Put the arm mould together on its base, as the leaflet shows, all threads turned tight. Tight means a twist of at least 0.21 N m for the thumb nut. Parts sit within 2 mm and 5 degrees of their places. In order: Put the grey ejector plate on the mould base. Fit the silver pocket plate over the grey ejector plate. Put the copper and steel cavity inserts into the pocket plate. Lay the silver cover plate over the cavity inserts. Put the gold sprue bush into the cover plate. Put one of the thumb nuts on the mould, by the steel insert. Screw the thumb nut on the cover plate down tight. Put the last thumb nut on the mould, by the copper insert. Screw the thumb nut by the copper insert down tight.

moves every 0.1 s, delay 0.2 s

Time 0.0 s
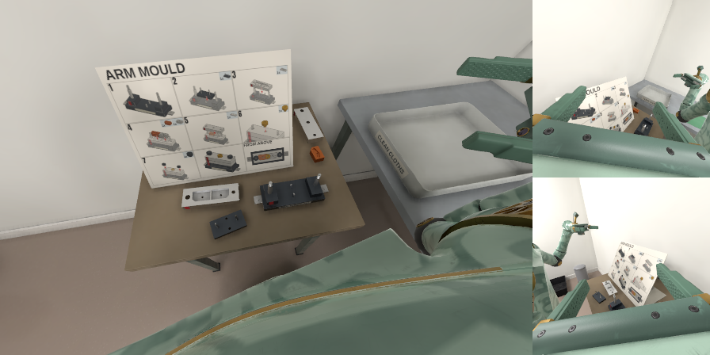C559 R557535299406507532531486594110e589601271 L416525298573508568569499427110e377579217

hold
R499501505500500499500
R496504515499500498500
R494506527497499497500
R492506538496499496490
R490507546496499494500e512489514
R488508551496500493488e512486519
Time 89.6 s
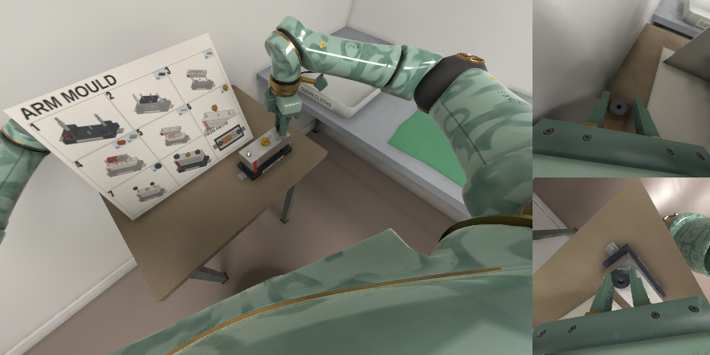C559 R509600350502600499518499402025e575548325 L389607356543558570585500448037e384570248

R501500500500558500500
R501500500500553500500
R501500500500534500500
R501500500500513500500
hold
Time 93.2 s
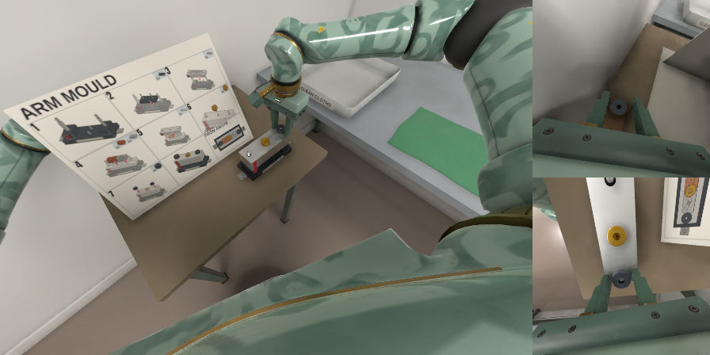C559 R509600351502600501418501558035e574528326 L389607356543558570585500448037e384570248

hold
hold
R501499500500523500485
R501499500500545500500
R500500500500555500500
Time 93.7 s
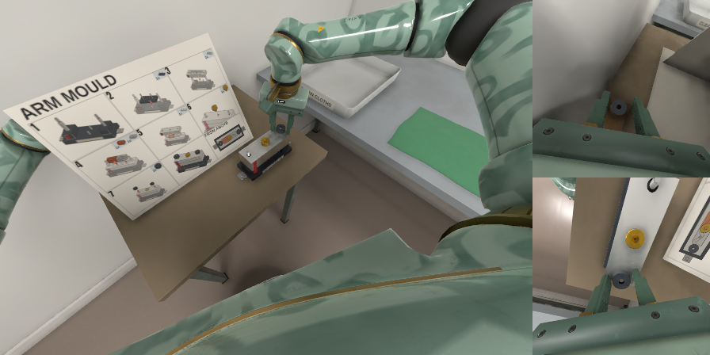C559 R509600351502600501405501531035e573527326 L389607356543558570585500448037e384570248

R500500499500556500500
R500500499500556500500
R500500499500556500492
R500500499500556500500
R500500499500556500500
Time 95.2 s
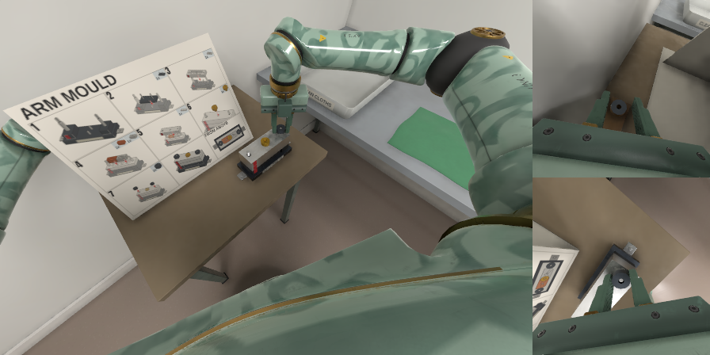C559 R509600350502600499600498491027e575541326 L389607356543558570585500448037e384570248

R500500500500556500500
R500500501500556500500
R500500501500556500500
R500500501500556500500
R501500501500555500500
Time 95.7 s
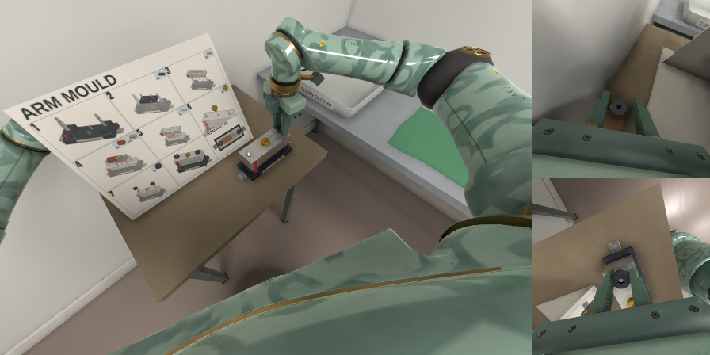C559 R509600350502600499544499410027e575547325 L389607356543558570585500448037e384570248

R501500501500556500500e498516497
R501500501500556500500
R501500501500553500500
R501499500500533500500
R501499500500514500500
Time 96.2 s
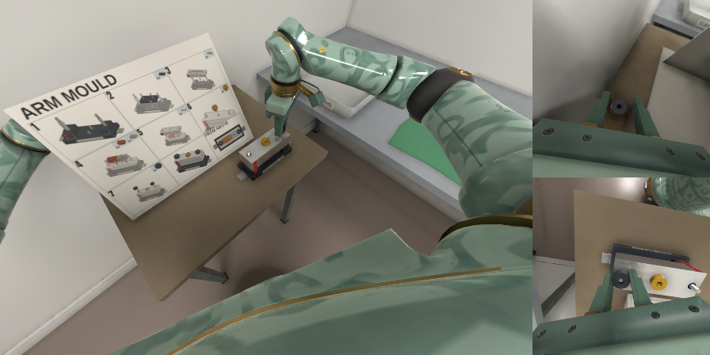C559 R509600350502600500448500414027e574554324 L389607356543558570585500448037e384570248

hold
hold
R501499500500477500510
R500499500500454500509
R500500499500444500500
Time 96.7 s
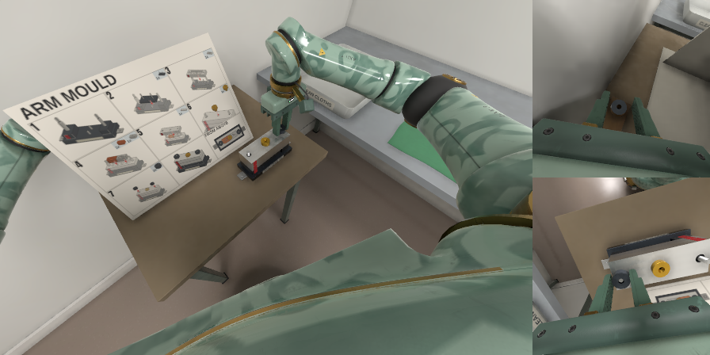C559 R509600350502600500425501434027e574556323 L389607356543558570585500448037e384570248

R500500499500444500500
R500499499500444500500
R500499499500444500500
R500499499500444500500
R500499500500444500500
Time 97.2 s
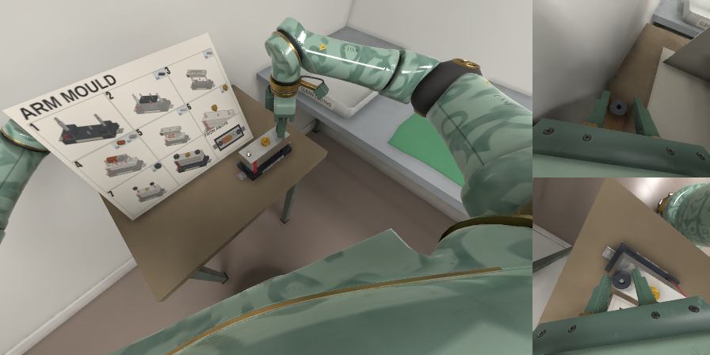C559 R509600350502600499507499400036e575550324 L389607356543558570585500448037e384570248

R500499500500444501500
R500499499500444501500
R501499499500445500500
R501499499501444500500
R500500500501444500500
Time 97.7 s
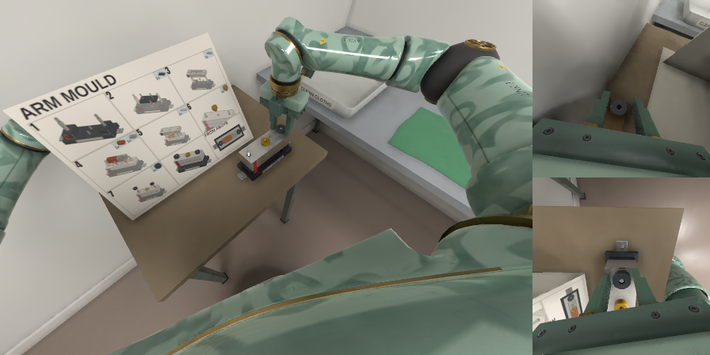C559 R509600350501600499588498452036e575543325 L389607356543558570585500448037e384570248

R500499500500444500500
R500499499500444500500
R501499499500444500500
R501499499500444500500
R500499500500444500500
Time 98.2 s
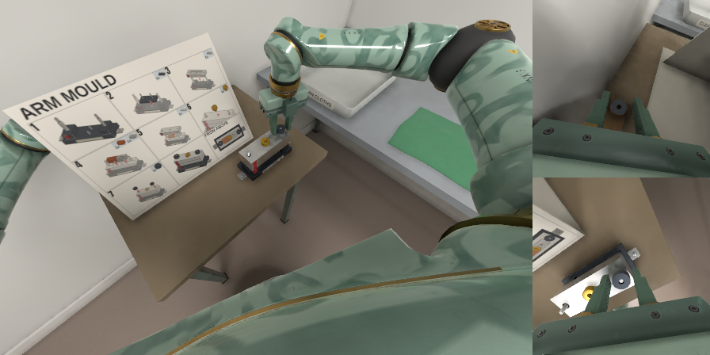C559 R509600350502600500587498548036e575538326 L389607356543558570585500448037e384570248

R500500500500444500500
R500500500500444500500
R501499499500444500500
R500499500500443500500
R500499499500444500500
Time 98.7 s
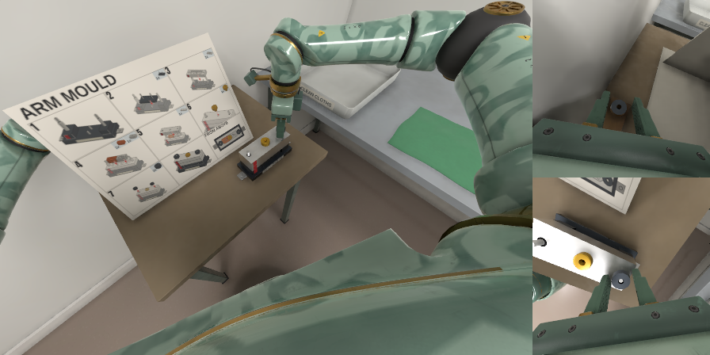C559 R509600350502600500506500600036e574533326 L389607356543558570585500448037e384570248

R500499500500444500500
R500499500500445500500
R500500500500447500500
R500500499500467500500
R500499499500486500500
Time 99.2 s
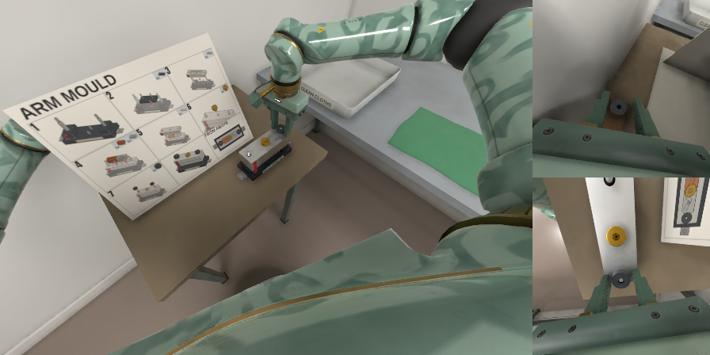C559 R509600351502600501418501558036e574528326 L389607356543558570585500448037e384570248

hold
hold
R501500500500523500484
R501500500500545500500
R501500499500556500500
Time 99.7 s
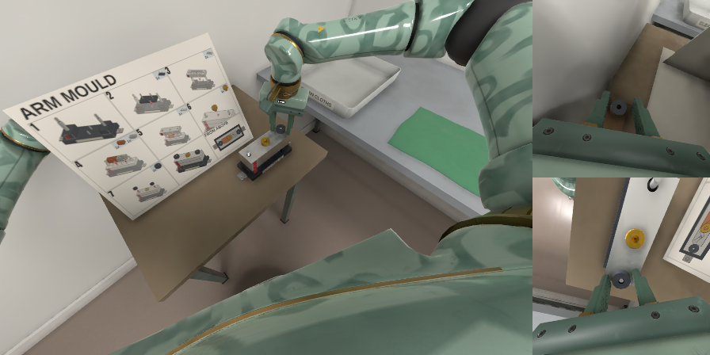C559 R509600351501600501405501531036e573527326 L389607356543558570585500448037e384570248

R500499499500556500500
R500499499500556500500
R500499499500556500494
R500499499500556500500
R500499499500556500500
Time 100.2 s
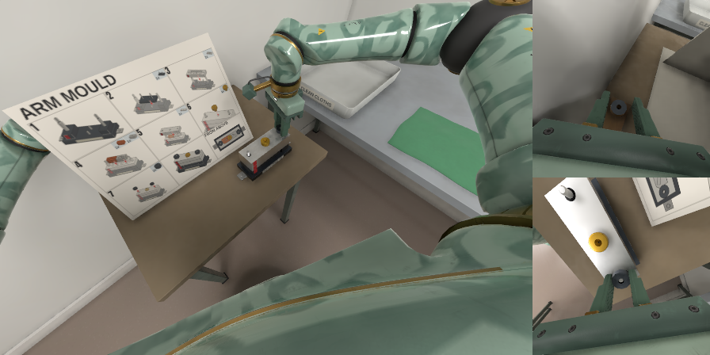C559 R509600350502600501466500594025e574531326 L389607356543558570585500448037e384570248

R500499499500556500500
R500499500500556500500
R500499500500556500500
R500499500500555500500
R500499500500556500500
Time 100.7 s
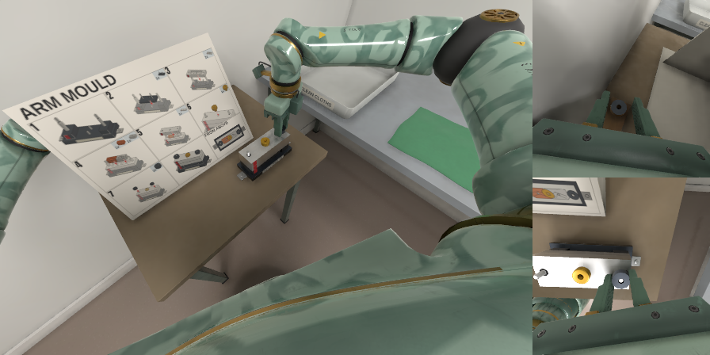C559 R509600350502600500562499578025e575536326 L389607356543558570585500448037e384570248

R500499500500556500500
R500499500500556500500
R500499501500557500500
R500499501500556500500
R500499501500555500500
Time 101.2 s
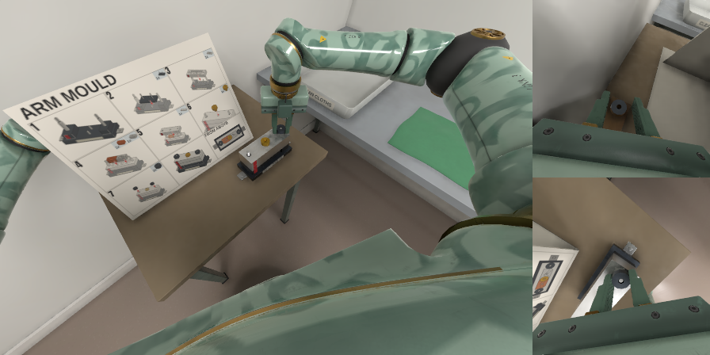C559 R509600350502600499600498490025e575541326 L389607356543558570585500448037e384570248

R500499501500556500500
R500499501500556500500
R501499501500556500500
R501499501500556500500
R501499501500557500500
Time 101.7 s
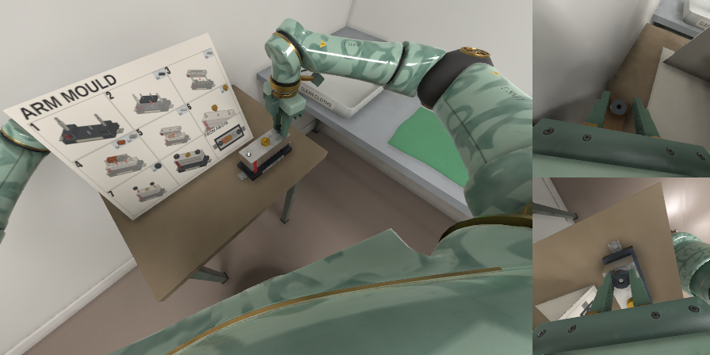C559 R509600350501600500545499411025e575547325 L389607356543558570585500448037e384570248

R501499501500556500500
R501499501500556500500
R501499500500553500500
R501499500500534500500
hold
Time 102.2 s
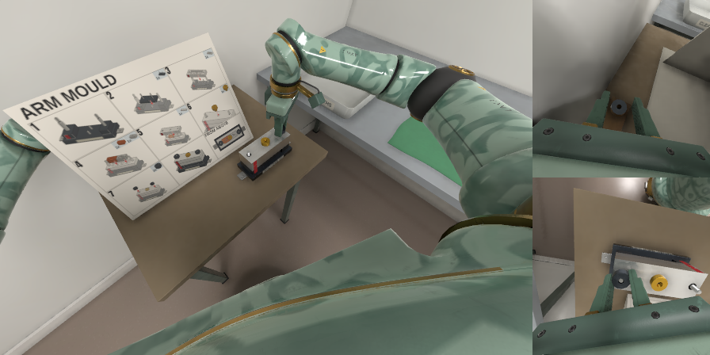C559 R509601350502600500449501414025e574553324 L389607356543558570585500448037e384570248

R501499500500502500500
hold
R501499500500496500510
R501499500500477500500
R501499499500456500500
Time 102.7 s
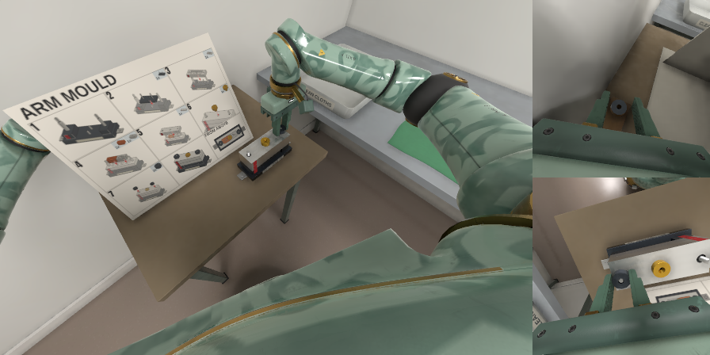C559 R509601350502600500425501434025e574555323 L389607356543558570585500448037e384570248

R500499499500444500500
R499499499500442500500
R500500499500443500500
R500500499500442500500
R500499499500442500500
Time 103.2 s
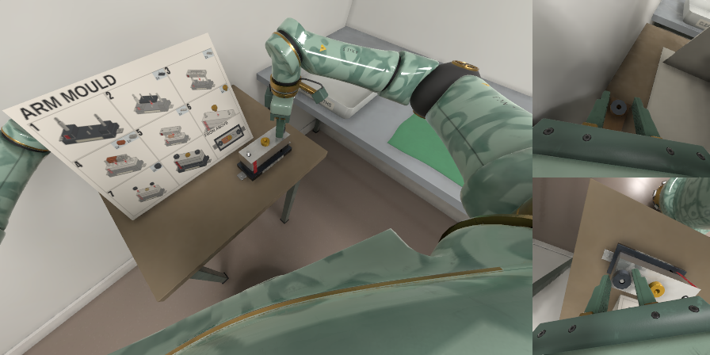C559 R509600350501600500488500401035e575550324 L389607356543558570585500448037e384570248

R500499499500443500500
R500499499500444500500
R501499499500443500500
R501499500500442500500
R500499500500443501500
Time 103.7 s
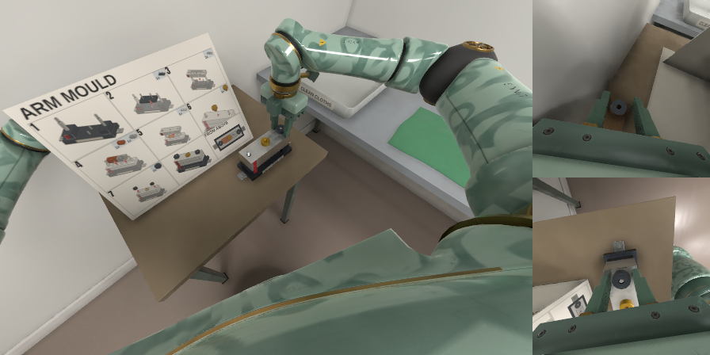C559 R509600350502600499578498438035e575544325 L389607356543558570585500448037e384570248

R500499499500444501500
R501499499500443500500
R501499500501443500500
R500500500500442500500
R500500499500443500500
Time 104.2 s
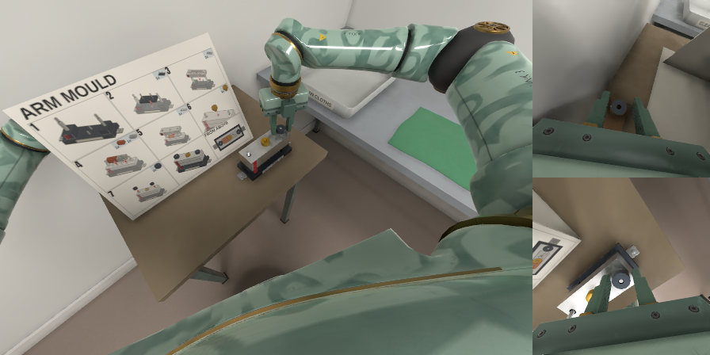C559 R509600350502600499594498535035e575538326 L389607356543558570585500448037e384570248

R500499499500443500500
R501499499500443500500
R501499500500443500500
R500499500500443500500
R500499500500443500500
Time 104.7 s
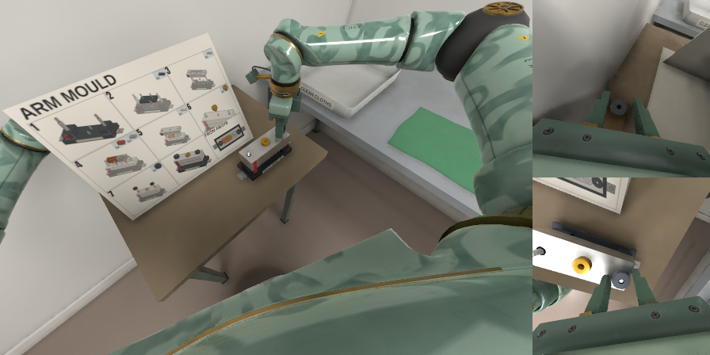C559 R509600350502600500517499599035e574533326 L389607356543558570585500448037e384570248

R500499500500443500500
R500500499500443500500
R500499500500443500500
R500499500500443500500
R500499500500443500500
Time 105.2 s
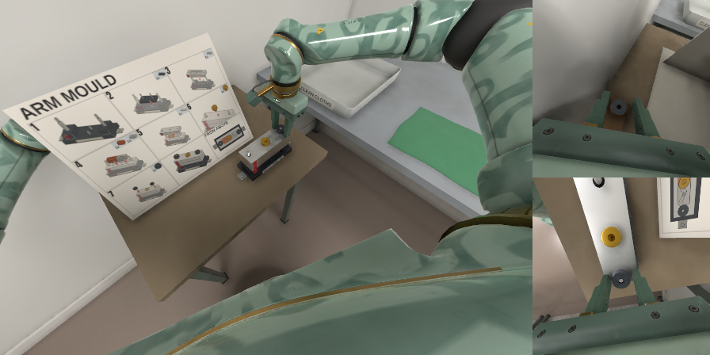C559 R509600351502600501424501565035e574529326 L389607356543558570585500448037e384570248

R500500499500446500500
R500499499500465500500
hold
hold
R501500500
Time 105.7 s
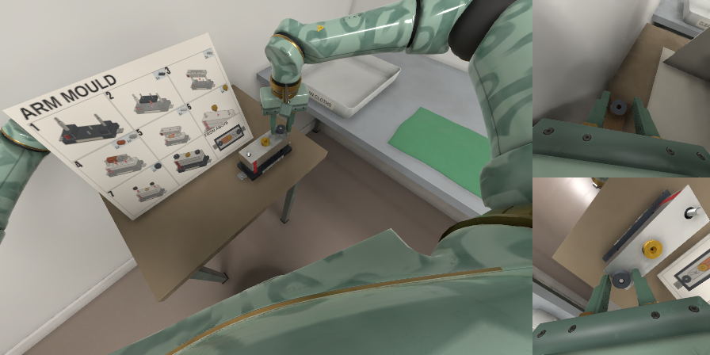C559 R509600351501600501402501481035e573525326 L389607356543558570585500448037e384570248

R501500500500504500482
R501500500500523500500
R500499499500543500500
R501500500500555500500
R501500500500556500500
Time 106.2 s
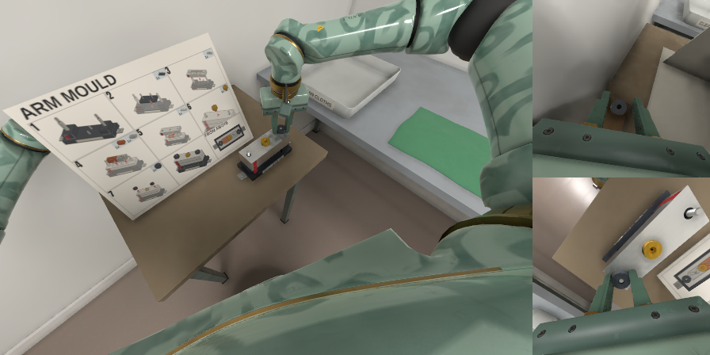C559 R509600351501600501400501492026e573526326 L389607356543558570585500448037e384570248

R501499499500556500500
R501499499500557500500
R501499499500557500500
R500499499500557500500
R500499499500556500500
